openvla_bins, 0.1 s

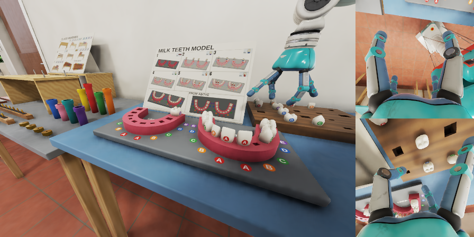R 306 -60 352, -1 92 40, 3 40 -92, 49, tips 0 -31 123, 96 0 109, 0 31 123, -96 0 109. L -229 -161 83, 0 92 39, 88 -19 44, 126, tips 0 73 123, 73 0 123, 0 -73 123, -73 0 123. Base. Head -29 23. Camera 975, 0 -92 -39

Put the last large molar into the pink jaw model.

142 125 138 128 140 132 98 128 128 128 128 128 128 128 128 128 128 128 128 128 128 128 128 128 128 255 128 128 128 128 128 128 128 128 128 128 128 128 128 128 128 128 128
